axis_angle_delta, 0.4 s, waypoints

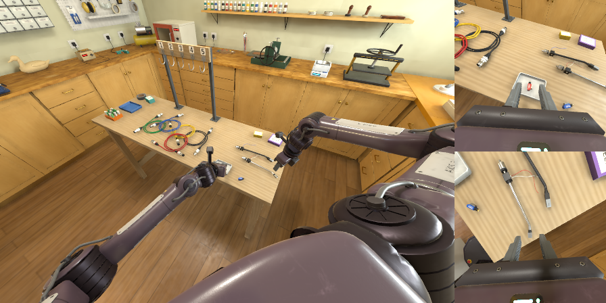R 406 -478 84, 19 2 -98, 14 -99 0, 38. L 555 -223 86, 58 -52 -63, -65 -76 3, 36. Camera 126 -42 670, 60 -32 -73, -47 -88 0

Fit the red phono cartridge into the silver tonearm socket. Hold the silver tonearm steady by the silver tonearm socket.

right position: 0.1 0.2 -1.8; rotation: 0.01 0.77 -0.64 3.8; gripper: 3.5
left position: 0.5 -1.6 -1.4; rotation: 0.73 -0.09 0.67 2.2
